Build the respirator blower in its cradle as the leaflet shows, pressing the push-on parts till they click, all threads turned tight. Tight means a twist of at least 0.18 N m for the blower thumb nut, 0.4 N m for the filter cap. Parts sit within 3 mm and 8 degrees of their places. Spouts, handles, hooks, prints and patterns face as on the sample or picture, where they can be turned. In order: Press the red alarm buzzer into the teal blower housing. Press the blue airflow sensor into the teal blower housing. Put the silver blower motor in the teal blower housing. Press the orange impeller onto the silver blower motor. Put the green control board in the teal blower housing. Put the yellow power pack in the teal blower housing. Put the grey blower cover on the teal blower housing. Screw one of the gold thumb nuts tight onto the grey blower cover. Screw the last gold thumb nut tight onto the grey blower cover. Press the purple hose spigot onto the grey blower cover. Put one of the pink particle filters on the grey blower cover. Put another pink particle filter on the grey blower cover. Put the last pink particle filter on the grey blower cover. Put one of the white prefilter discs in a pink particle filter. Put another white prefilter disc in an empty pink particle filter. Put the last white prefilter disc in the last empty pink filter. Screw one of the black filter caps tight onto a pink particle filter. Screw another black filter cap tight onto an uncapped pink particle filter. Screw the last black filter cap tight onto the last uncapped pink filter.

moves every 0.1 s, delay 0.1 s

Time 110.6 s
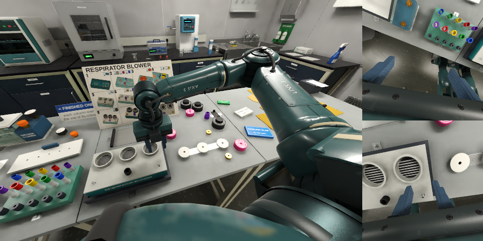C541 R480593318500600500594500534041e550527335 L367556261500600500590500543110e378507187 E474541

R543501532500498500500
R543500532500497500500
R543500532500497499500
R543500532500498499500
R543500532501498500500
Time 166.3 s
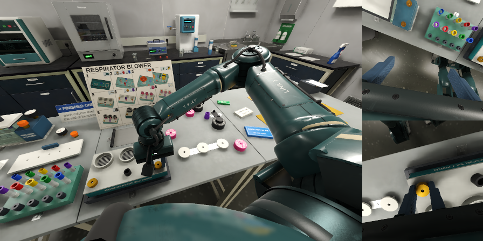C541 R480603304500600500402500481025e544525335 L367556261500600499590500543110e378507187 E474541

R499500500499553500500
R499500500500553500500e500496500
R500500500500549501500
R500500500500531501500
R500500500500512500500
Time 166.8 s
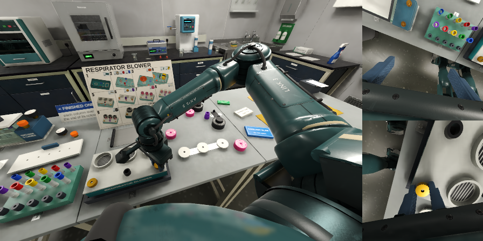C541 R480603305500600500432500573025e544524334 L367556261500600499590500543110e378507187 E474541

R500500500500502500500
hold
R500500500500500500510
R500500500500500500508
hold
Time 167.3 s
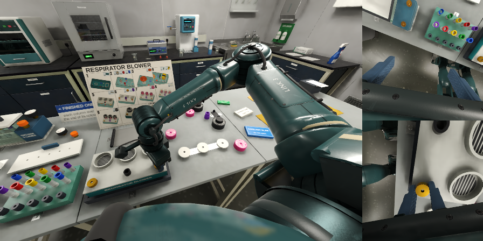C541 R479603305500600500436500577034e544524334 L367556261500600499590500543110e378507187 E474541

hold
R500500500500496500500
R500500500500478500500
R500500500500459500500
R500500500500449500500e500500500
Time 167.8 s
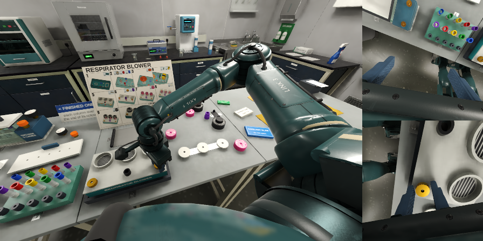C541 R479603305500600500426500567033e544525335 L367556261500600499590500543110e378507187 E474541

R500500500500447500500
R500500500501447500500
R500500500501447500500
R500500500500447500500e500500500
R500500500500448500500
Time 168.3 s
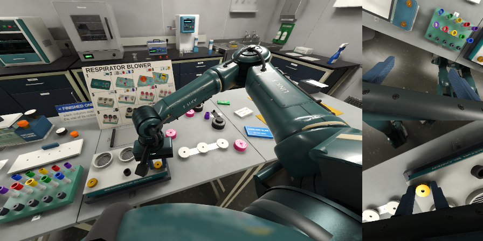C541 R479603304500600500403500477033e544526335 L367556261500600499590500543110e378507187 E474541

R500500500500448500500
R500500500500447500500
R500500500500447500500e500501500
R500500500500447500500
R500500500501447500500
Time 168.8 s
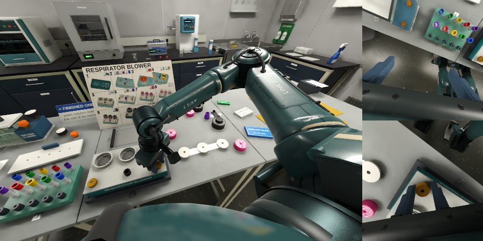C541 R479603304500600500474500403033e545527335 L367556261500600499590500543110e378507187 E474541

R500500500501448500500
R500500500500448500500e501499500
R500500500500447500500
R500500500500447500500
R500500500500447499500
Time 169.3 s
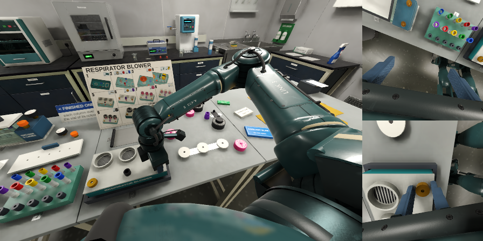C541 R479603304500600500566500425033e545527335 L367556261500600499590500543110e378507187 E474541

R500500501501447500500e498499499
R500500500500447500500
R500500500500447500500
R500500500500448500500
R500500500500447500500
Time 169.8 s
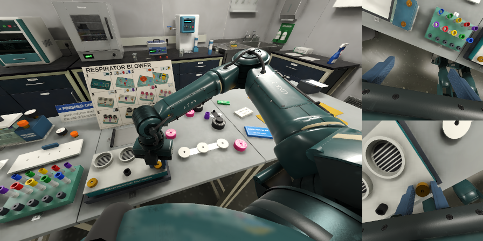C541 R479603305500600500600500503033e545528335 L367556261500600499590500543110e378507187 E474541

R500500500501447500500e500499500
R500500500501447500500
R500500500500447500500
R500500500500447499500
R500500500501448500500e500498500
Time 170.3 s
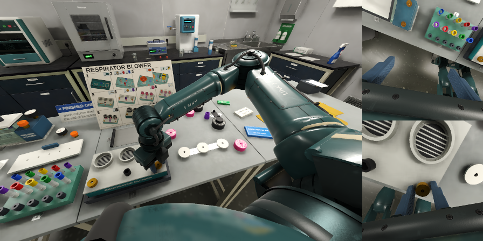C541 R479603305500600499544501590033e545529335 L367556261500600499590500543110e378507187 E474541

R500500500501447500500
R500500500500451500500
R500500500500469500500
hold
hold
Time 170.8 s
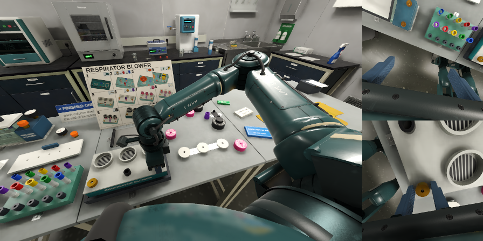C541 R479603304500600500470500595033e545529335 L367556261500600499590500543110e378507187 E474541

R500500500500500500483
hold
hold
hold
hold
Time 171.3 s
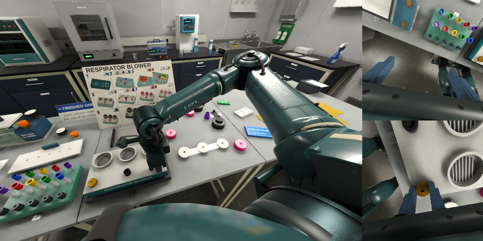C541 R479603305500600500470500595024e545529335 L367556261500600499590500543110e378507187 E474541

hold
R500500500500522500500
R500500500500544500500e497497499
R500500500500552500500
R500501500499552500500
R500501500499553500500
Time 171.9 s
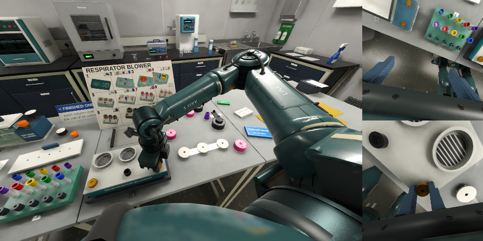C541 R480603305500600500539500592024e545529335 L367556261500600499590500543110e378507187 E474541

R500501500500553500500e500497500
R500501500500552500500
R500501500500552500500
R500501500499553501500
R500501500499553501500e502497500
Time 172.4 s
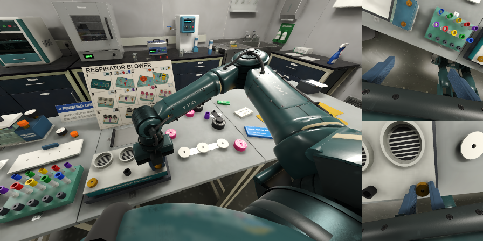C541 R479603304500600500596500529024e545528335 L367556261500600499590500543110e378507187 E474541

R500501500500553500500
R500501500500553500500
R500501500500553500500
R500501500500553500500
R500501500500553501500
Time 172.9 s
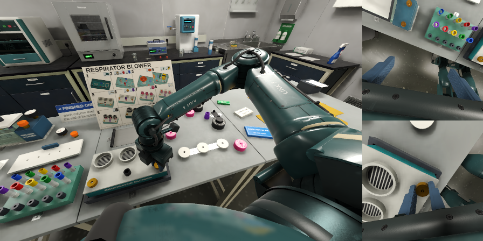C541 R479603304500600500577500436024e545527335 L367556261500600499590500543110e378507187 E474541

R500501500500553501500e501498500
R500501500499553500500
R500501500499553500500
R500501500500553500500e500498500
R500501500500553500500
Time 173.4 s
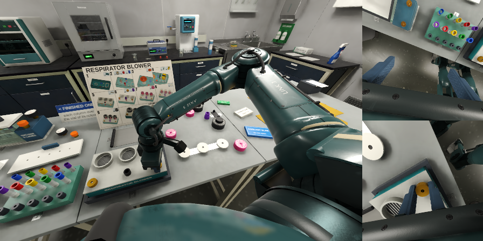C541 R479603305500600500480500402024e544527335 L367556261500600499590500543110e378507187 E474541

R500501500500553500500
R500501500500553500500
R500501500500553500500e500497500
R500501500500553501500
R500501500500552501500
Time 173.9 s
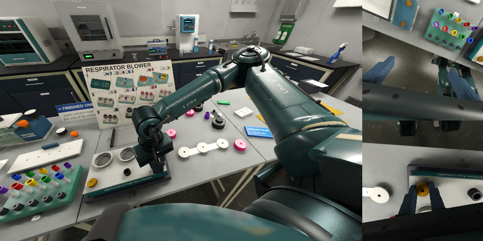C541 R479603305500600500412501453024e544526335 L367556261500600499590500543110e378507187 E474541

R500501500499552501500
R500501500499553500490e500497500
R500501500499553500500
R500501500500553500500
R500501500500549500500
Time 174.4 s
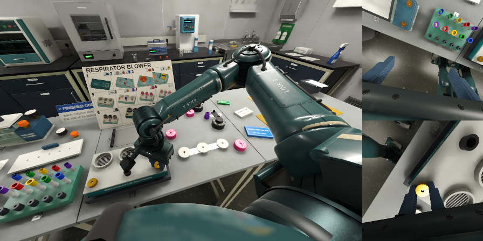C541 R479604305500600500412500547024e544525335 L367556261500600500590500543110e378507187 E474541

R500501500500531500500
hold
hold
hold
R500501500500500500510
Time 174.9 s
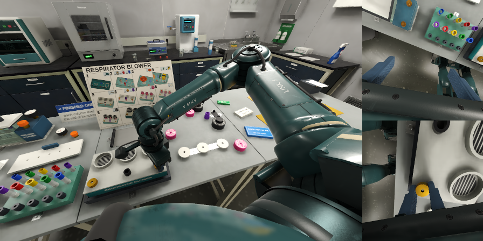C541 R480604305500600500435500576024e544525335 L367556261500600499590500543110e378507187 E474541

hold
hold
hold
R500500499500488500500
R500500499500467500500e500499500
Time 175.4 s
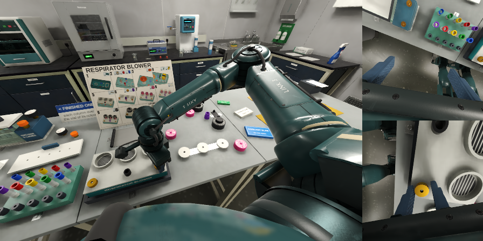C541 R479604305500600500434500575034e544525335 L367556261500600499590500543110e378507187 E474541

R500500500500452500500
R500500500500447500500
R500500500500447500500
R500500501501448500500e500500500
R500500501501448500500
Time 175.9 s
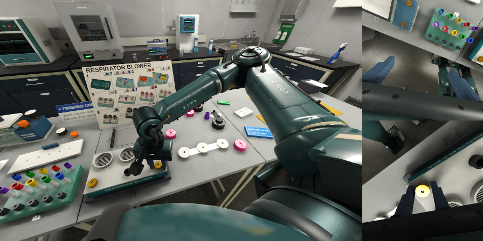C541 R480604305500600500401500487034e544526335 L367556261500600499590500543110e378507187 E474541

R500500500500447500500
R500500500500447500500
R500500500500447500500e501499500
R500501500500447500500
R500500500501447500500
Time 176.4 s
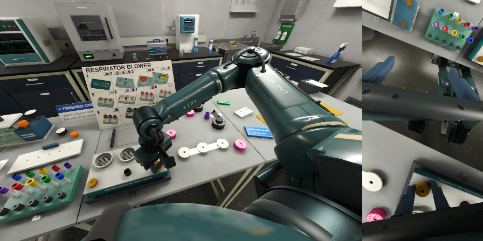C541 R480604304500600500447500415034e545527335 L367556261500600499590500543110e378507187 E474541

R500500500501447500500
R500501500500447500500e500501500
R500500500500447500500
R500500500500448499500
R500500500500448500500
